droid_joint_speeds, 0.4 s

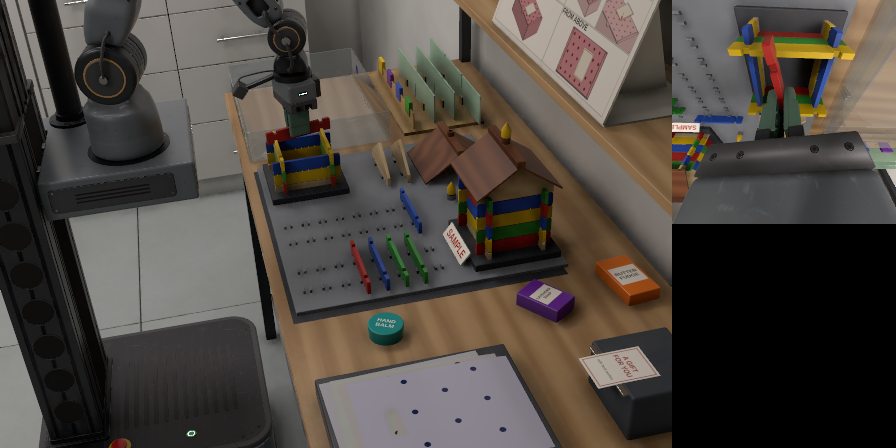R joints 12 13 132 -1 35 -24, 384 -68 132, 1 -1 -100, -23 97 -1, 5. Torso joints 471. Base. Camera 224 -1614 890, 12 84 -53, 98 -18 -7

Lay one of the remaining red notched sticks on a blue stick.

[-0.34, 0.02, 0.03, -0.01, -0.05, 0.80, 1.00, 0.000, 0.000, 0.000, 0.000]
